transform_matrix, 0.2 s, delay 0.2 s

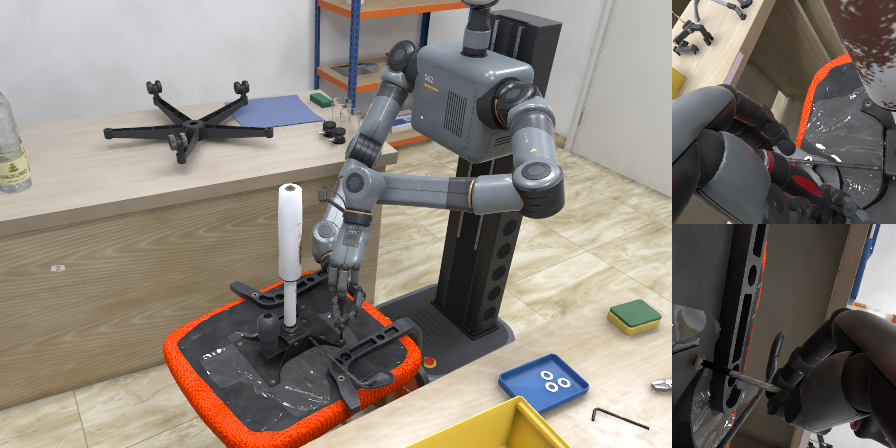R 565 218 696, 68 52 -51, -61 79 0, 0, tips 17 43 123, 24 54 126, 6 47 125, -13 54 120. L 572 228 827, -5 -8 -100, -69 -72 9, 38, tips 17 -20 123, 26 -74 125, 6 -74 124, -13 -40 67. Camera 1091 1026 1584, -45 -71 -54, -86 51 3
right matrix: -0.406 -0.607 0.683 0.565 -0.308 0.794 0.524 0.218 -0.860 0.003 -0.510 0.696; gripper: 0.000; thumb: 0.017 0.043 0.123; index: 0.024 0.054 0.126; middle: 0.006 0.047 0.125; ring: -0.013 0.054 0.120
left matrix: 0.720 -0.692 -0.052 0.572 -0.693 -0.716 -0.080 0.228 0.018 0.094 -0.995 0.827; gripper: 0.038; thumb: 0.017 -0.020 0.123; index: 0.026 -0.074 0.125; middle: 0.006 -0.074 0.124; ring: -0.013 -0.040 0.067

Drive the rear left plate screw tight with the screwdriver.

right matrix: -0.406 -0.608 0.683 0.564 -0.308 0.794 0.524 0.219 -0.860 0.002 -0.510 0.697; thumb: 0.018 0.052 0.120; index: 0.023 0.045 0.122; middle: 0.006 0.045 0.123
left matrix: 0.762 -0.645 -0.062 0.571 -0.648 -0.759 -0.062 0.229 -0.007 0.087 -0.996 0.827; gripper: 0.017; thumb: 0.017 -0.030 0.122; index: 0.026 -0.069 0.124; middle: 0.006 -0.068 0.123; ring: -0.013 -0.040 0.064
